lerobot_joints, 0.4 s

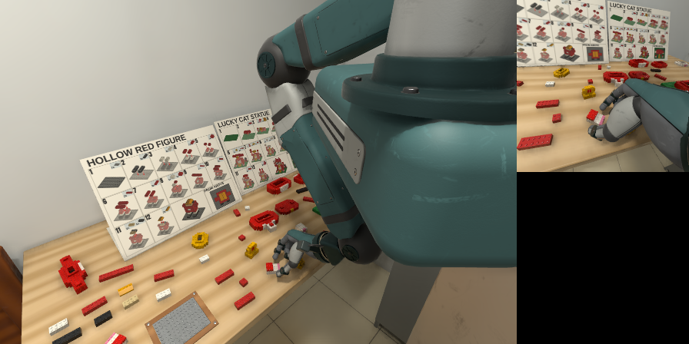R joints -45 103 116 -88 50, 243 236 36, -8 57 -82, 99 14 0, 23, tips 15 21 124, 16 73 125, 6 43 74. Torso joints 978. Base. Camera -198 259 533, 88 4 -47, 3 -100 -3
{"j1.pos": -45.4, "j2.pos": 103.2, "j3.pos": 115.8, "j4.pos": -87.9, "j5.pos": 49.5, "grip.pos": 24, "thumb_x.pos": 15.0, "thumb_y.pos": 20.6, "thumb_z.pos": 124.2, "index_x.pos": 15.6, "index_y.pos": 73.1, "index_z.pos": 125.0, "middle_x.pos": 6.5, "middle_y.pos": 43.2, "middle_z.pos": 74.4, "t1.pos": 978.3, "forward.pos": 0.0, "left.pos": 0.0, "turn_left.pos": 0.0}

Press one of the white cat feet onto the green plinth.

{"j1.pos": -45.8, "j2.pos": 105.7, "j3.pos": 111.1, "j4.pos": -88.4, "j5.pos": 53.3, "grip.pos": 19, "thumb_x.pos": 14.9, "thumb_y.pos": 24.1, "thumb_z.pos": 124.2, "index_x.pos": 15.1, "index_y.pos": 70.1, "index_z.pos": 125.0, "middle_x.pos": 6.5, "middle_y.pos": 43.3, "middle_z.pos": 74.2, "t1.pos": 978.3, "forward.pos": 0.0, "left.pos": 0.0, "turn_left.pos": 0.0}
